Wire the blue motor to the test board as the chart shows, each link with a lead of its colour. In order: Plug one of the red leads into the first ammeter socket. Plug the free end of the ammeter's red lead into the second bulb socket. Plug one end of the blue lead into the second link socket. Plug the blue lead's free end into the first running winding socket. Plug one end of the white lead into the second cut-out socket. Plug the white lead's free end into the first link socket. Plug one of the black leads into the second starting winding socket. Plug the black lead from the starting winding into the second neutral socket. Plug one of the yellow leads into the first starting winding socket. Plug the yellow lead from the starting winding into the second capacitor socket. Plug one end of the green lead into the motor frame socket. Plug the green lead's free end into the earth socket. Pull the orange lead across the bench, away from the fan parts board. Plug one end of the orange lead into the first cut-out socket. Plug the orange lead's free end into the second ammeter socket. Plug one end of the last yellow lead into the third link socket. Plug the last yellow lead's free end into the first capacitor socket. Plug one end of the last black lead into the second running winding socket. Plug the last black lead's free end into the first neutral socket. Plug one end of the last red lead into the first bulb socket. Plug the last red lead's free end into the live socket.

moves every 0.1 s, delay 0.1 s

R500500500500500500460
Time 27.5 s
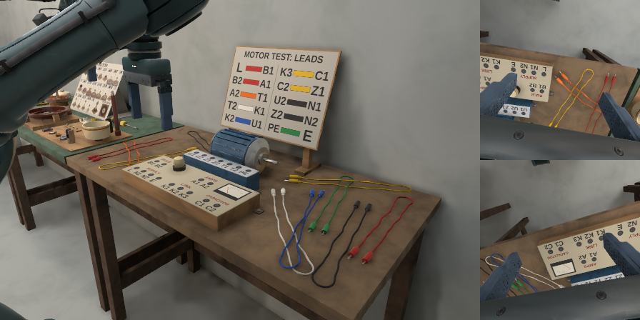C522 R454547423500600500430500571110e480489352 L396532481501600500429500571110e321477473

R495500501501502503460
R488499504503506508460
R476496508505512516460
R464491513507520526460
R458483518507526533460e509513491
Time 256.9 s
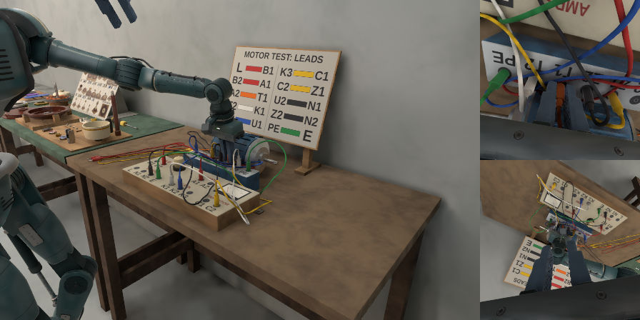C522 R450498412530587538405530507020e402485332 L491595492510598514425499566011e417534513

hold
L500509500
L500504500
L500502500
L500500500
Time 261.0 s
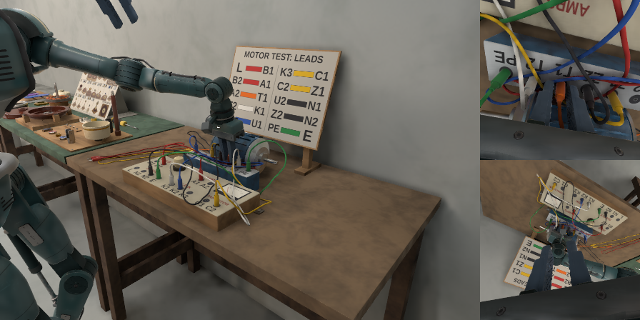C522 R451499412530588538405530507020e402485332 L492595492510599513425499566020e417534514

hold
hold
L498496498
L494490494
L490477489e501493511
L486460485e504485512
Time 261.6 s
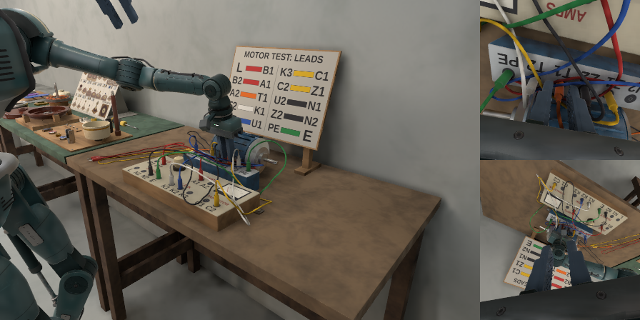C522 R451499412530588538405530507020e402485332 L489590489510599513425499566020e417533517

L486447489500500502500
L489441499499501504500
L486446516497503506500
L478461536495504508500
L472476550494504510500e486489549
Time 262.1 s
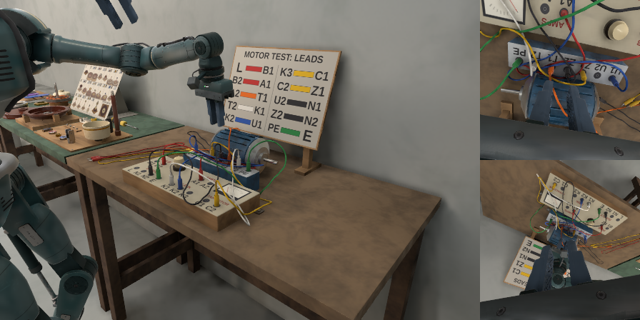C522 R451499412530588538405530507020e402485332 L482564491505599510427497568020e418524523

L469487556494505511500e481485553
L467494558494505511500e476484553
L467499557494505511500e471485549
L467500558493505510500e471489543
L467500558493504510500e470489538
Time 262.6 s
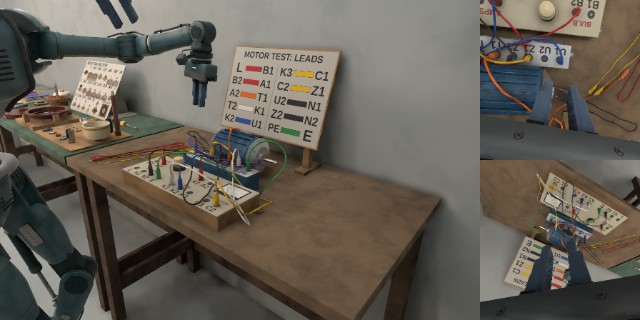C522 R451499412530588538405530507020e402485332 L463558523485599497435493576020e403516554

L467501557493504510500e471492532
L468501556493505510500e473495526
L468509555493505510500e475495522
L469520552493504509500e477501518
L473533545492504509500e483511511
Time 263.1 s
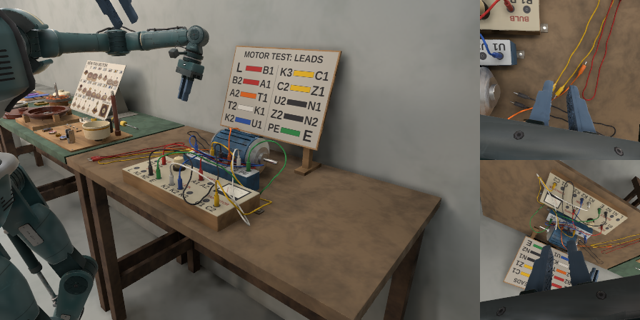C522 R451499412530588538405530507020e402485332 L446561550469594486442493581020e391513566

L477546535492504509500e494518503
L483555524493505509500e503522495
L487559516493505508500e512526488
L492554508493504507500e517526482
L495545504495503506500
